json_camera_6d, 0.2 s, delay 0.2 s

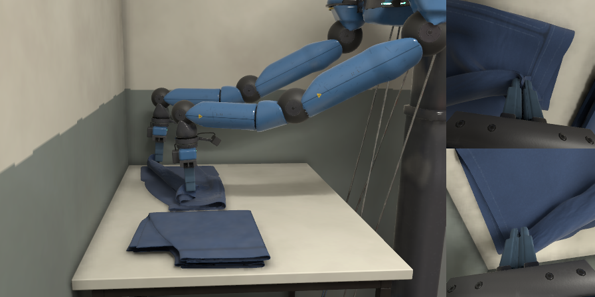R -239 35 1673, -8 97 21, 8 22 -97, 4. L -98 114 1356, 6 97 23, 8 22 -97, 7. Base. Camera 466, 1 -97 -22
{"right": {"position": [-0.239, 0.035, 1.673], "rotation": [0.994, 0.058, 0.090, 0.076, 0.218, -0.973], "gripper": 0.004}, "left": {"position": [-0.098, 0.114, 1.356], "rotation": [0.995, -0.079, 0.059, 0.075, 0.222, -0.972], "gripper": 0.007}, "base": [0.000, 0.000, 0.000]}

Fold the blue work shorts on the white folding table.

{"right": {"position": [-0.238, -0.010, 1.663], "rotation": [0.994, 0.061, 0.089, 0.074, 0.219, -0.973], "gripper": 0.002}, "left": {"position": [-0.097, 0.070, 1.345], "rotation": [0.995, -0.078, 0.058, 0.074, 0.221, -0.972], "gripper": 0.005}, "base": [0.000, 0.000, 0.000]}
